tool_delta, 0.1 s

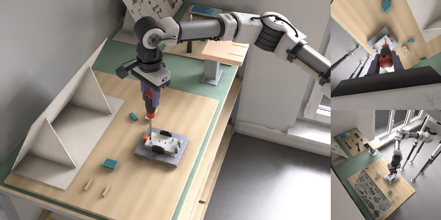R -46 764 832, -1 100 0, -70 -1 71, 31. Base. Camera 1841, 0 70 72, 100 0 0

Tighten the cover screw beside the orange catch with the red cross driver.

R502502500500500436491 B500500500
